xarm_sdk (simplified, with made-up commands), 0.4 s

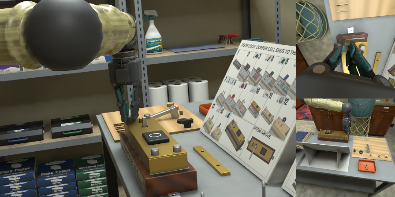R 591 -88 103, 0 1 -100, 96 -30 0, 14. Camera 509 -1206 381, 12 97 -21, 99 -14 -8
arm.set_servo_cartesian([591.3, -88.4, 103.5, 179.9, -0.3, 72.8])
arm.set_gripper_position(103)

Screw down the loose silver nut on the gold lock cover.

arm.set_servo_cartesian([591.6, -88.8, 104.2, 180.2, 0.0, 25.4])
arm.set_gripper_position(3)
